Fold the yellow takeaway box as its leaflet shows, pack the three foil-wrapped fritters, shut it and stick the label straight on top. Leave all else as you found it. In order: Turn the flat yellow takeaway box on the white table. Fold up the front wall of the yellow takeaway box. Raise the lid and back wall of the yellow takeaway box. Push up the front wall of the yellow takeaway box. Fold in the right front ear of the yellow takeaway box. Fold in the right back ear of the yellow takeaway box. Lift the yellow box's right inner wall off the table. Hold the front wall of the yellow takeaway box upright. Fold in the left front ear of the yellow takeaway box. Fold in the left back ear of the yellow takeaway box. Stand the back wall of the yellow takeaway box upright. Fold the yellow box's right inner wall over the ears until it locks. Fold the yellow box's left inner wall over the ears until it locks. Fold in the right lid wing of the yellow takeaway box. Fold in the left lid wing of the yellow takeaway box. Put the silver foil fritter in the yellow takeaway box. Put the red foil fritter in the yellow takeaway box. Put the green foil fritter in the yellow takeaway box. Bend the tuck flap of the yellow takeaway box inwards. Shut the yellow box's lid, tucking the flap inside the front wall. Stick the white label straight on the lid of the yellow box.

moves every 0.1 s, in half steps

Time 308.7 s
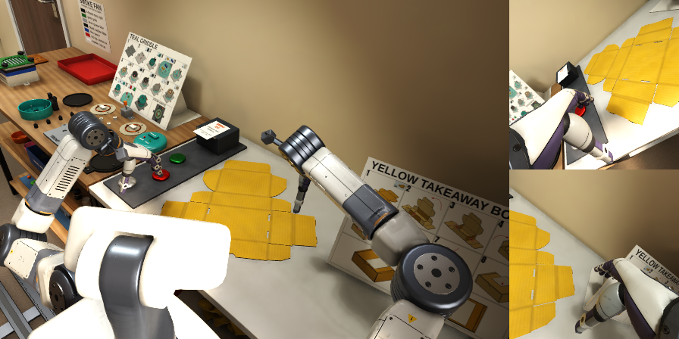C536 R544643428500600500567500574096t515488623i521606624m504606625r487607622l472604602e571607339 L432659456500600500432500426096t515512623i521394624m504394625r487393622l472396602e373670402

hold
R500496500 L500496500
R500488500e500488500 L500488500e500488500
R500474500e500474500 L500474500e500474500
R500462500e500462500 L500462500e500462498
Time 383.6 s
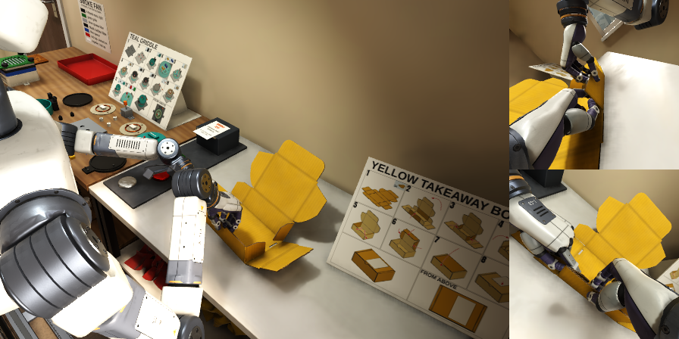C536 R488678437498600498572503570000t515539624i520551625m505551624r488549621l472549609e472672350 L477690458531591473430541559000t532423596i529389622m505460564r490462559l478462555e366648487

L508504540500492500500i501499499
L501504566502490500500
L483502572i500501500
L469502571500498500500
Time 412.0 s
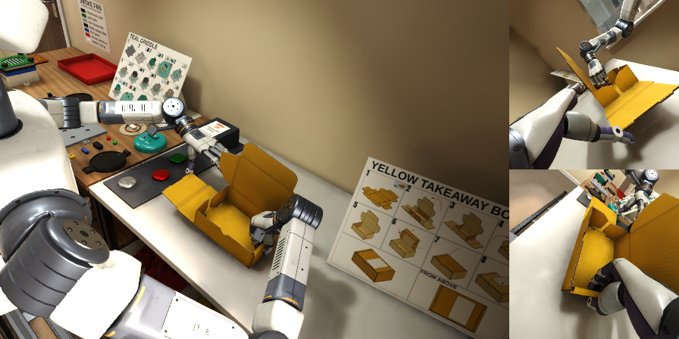C536 R516683422500600500442500581011t513530625i521556624m504558624r488561622l473562609e511646327 L476668480530591471435542563096t574491612i522363603m504358608r486365603l467376585e368632498

Rt503512497l500498500 Lt505397461i505494495m501484494r496491496l492500499
Rt503514497 Lt473422467i504495496m500493496l494500499
Lt474462482m500501501r499497497l496499498
Rt501509498m500496499r500498499 Lt484487498i501503503m500509508r499500500l498499498
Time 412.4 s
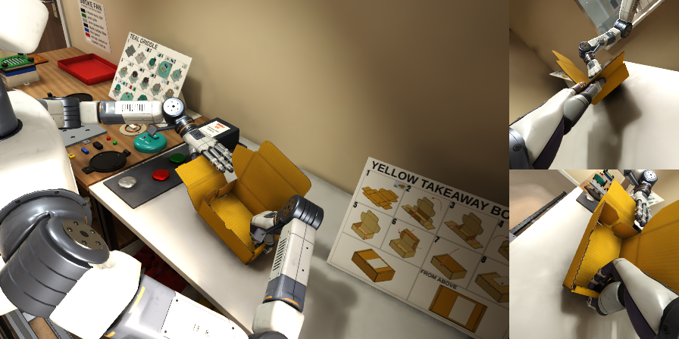C536 R517682422500600501442499581009t513533624i521556624m504560625r487562622l473561609e511646326 L476668480531591471436542564042t576410578i526356597m504350606r483356599l461377586e368632498

Lt480496508i502511511m500554522r501526518l500508507
Lt474503513i502524519m501598496r505580516l506546519
Lt467508512i501521516m501597455r507602476l515579497
Lt466504503i501517511m501563440r506574441l516573461
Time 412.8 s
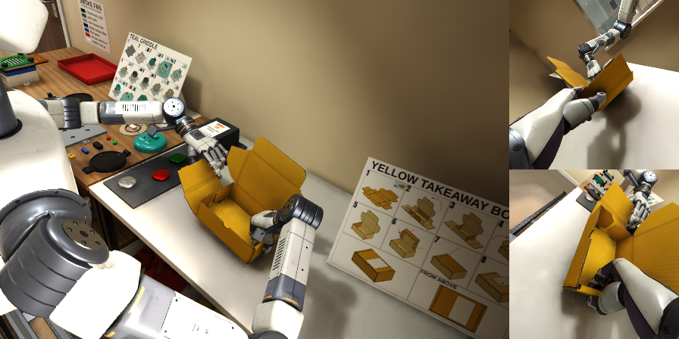C536 R516682422500600501442499581008t513534624i521556624m504558624r487562621l473561610e511646327 L476668479531591471436542564000t552422598i528379616m505454594r489453600l464447598e369633498

Rr500499500l501497499 Lt472499498i502508504m500521456l518536452
Lt485500496i501510504m500501482l506505469
Rl500499500 Li500508503m500499492l500500491
Lt497500496i499505502m500499493r500500498l500500497
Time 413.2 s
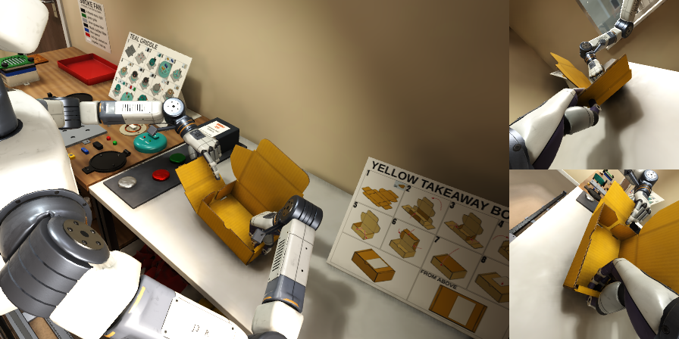C536 R516683422500600501442499582008t514533624i521556624m504559625r487562621l473561609e511647326 L476668480530591471435542563000t532424597i529390621m506459564r490463560l478463557e368632498

Lt499500496i500501501m500499494r500499499l500500498
L500498500t500499495m500500496
Lm500499498
L508498469502492502500m500501499l500499499e495490503
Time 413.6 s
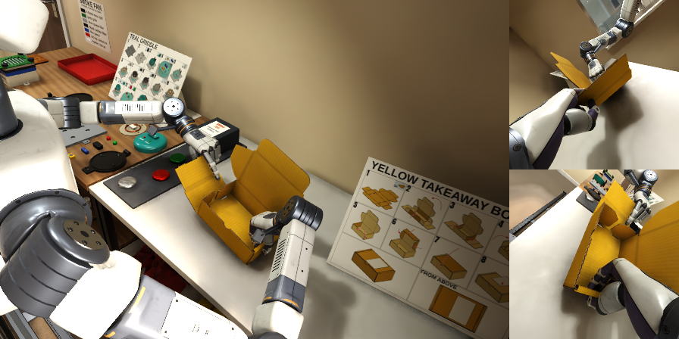C536 R516683422500600501442499582009t514533624i521556624m504559625r487562621l473561609e511647326 L476668479530591471434542563000t532425594i529390622m506458559r490462559l478463555e368632498

L521498427503480507500t500499497
L528498395504470509500t500498497m500502501
Rt501511497l500499499 L532498386505468507500t501495496
Rt503513496m500501500l498498500 L532496388503470507500t501494495m500501502
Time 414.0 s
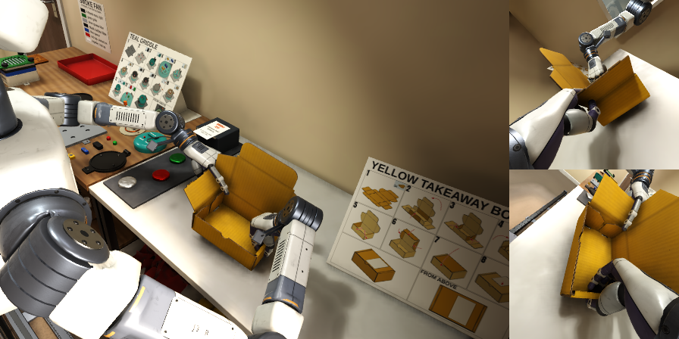C536 R517684421501600500442500582013t511527625i521556624m504556624r487561621l475562609e511646326 L482667461530593480421536550000t533427595i529390622m506460560r490462559l478462554e369630499

Rl498498500 L531494390503472505500t501494494i499500500m500500502
Rl497500500 L534502378505472507500t500492494m500500502
R482496517l496499500 L541506372506470509500t500489491m500500503
Rt508527497 L546510369508466512500t500486491
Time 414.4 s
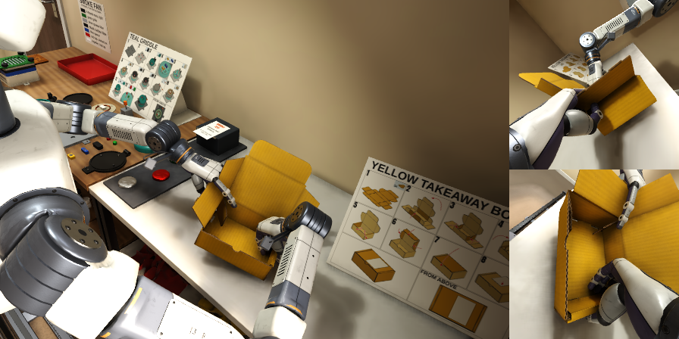C536 R521684418499600502443498582036t502506623i521556624m504558624r487561621l478562609e511646324 L485664442531594486412533533000t533434599i528390622m506462560r490462559l478462554e376635497

R504502501500500500500l495499500 L503502505500502500500t501484490i501500500m499499504
Lt500481489
Rr500498499l493498500 Lt501482488m499498504
R488504510493504492500l493499500 L497518553502518502500t501481487m499497504
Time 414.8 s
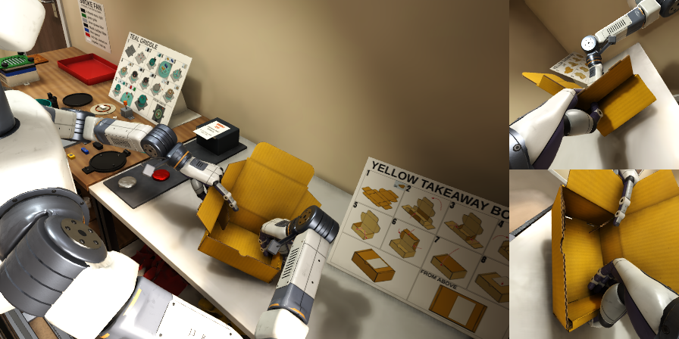C536 R522684417496600504441494581036t499505622i521556624m504558624r488563622l479563609e511646323 L485663439532594486411535530000t534431599i530390622m506461562r490462559l478462554e379640494

R488504510 Lt501481486i499500500m499497504
Rr500498499l494498500 Lt501484486m500497504
Rr500497499l495498500 Lt500489488
Rm500499500r500498499 Lt499489489
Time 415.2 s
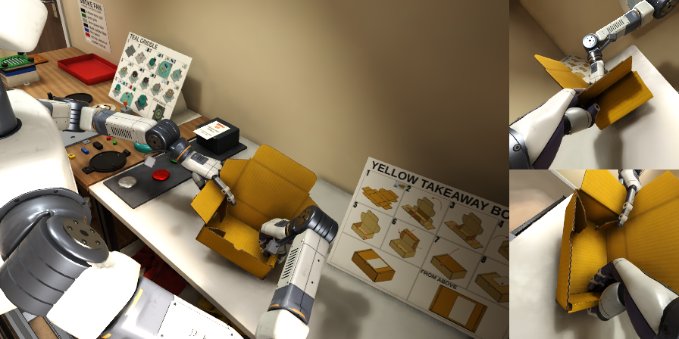C536 R522684417497600504441495581020t508522624i521556624m504559624r488567622l478567609e511646323 L484664447532593484413535535000t535421596i529390622m505458567r490462559l478462554e374633498

R490502510495504495500l495498500 Lm500499501
Rr500498499l495499500 Lt499490488
L506506489t499490487
Rr500498500 Lt499490486m500501500
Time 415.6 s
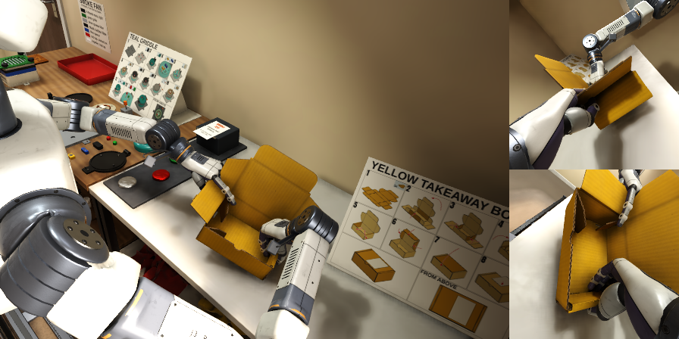C536 R522684417497600504441495581021t508522624i521556624m504560625r488568622l478568609e511646323 L484664446531594484413535536000t535420595i529390622m505457567r490462559l478462554e374633498

Lm500501499
L502504498504502503500t498491486
Rl495499501 L497504514504506503500m500501499
L494502529504510501500m500501498
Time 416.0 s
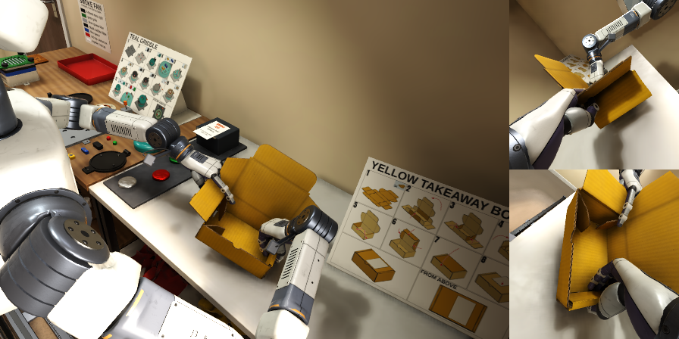C536 R522684417496600504441495581017t510526624i521556624m504561625r488569622l478569609e511646323 L483664449531594484414535538000t534419594i529390622m506458566r490462559l478462554e373632498

L491498535504510499500t498492487
Rt504515498m500494498r500496499 L488496536502510498500m499501497
Rt502512498m500494498 L486494538502510498500t498493487m499502497
L486494540500510498500t498495488
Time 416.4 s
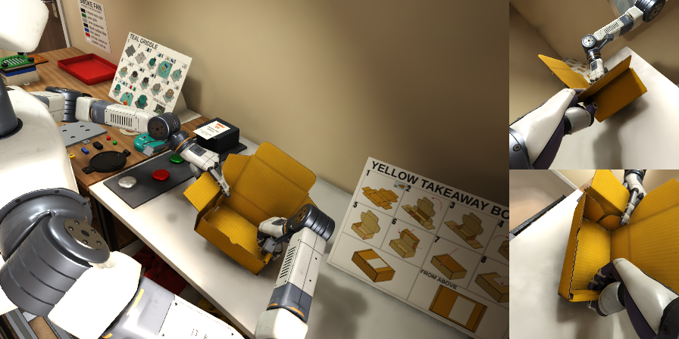C536 R521684418497600504441495581012t512532624i521556624m504563626r487569622l476569609e511646323 L481664456530594482418535545000t533417591i529389621m505460563r490462559l478462554e369627500

Rt500510498m500493498l498498500 L485494542501510496500t498496490
R502504500 L484496548501512496500i500503501
L483498554499512496500t498497492i500505502m501500500
Rt499507498i500502501l499499499 L484500558498512498500t498497492i500507503
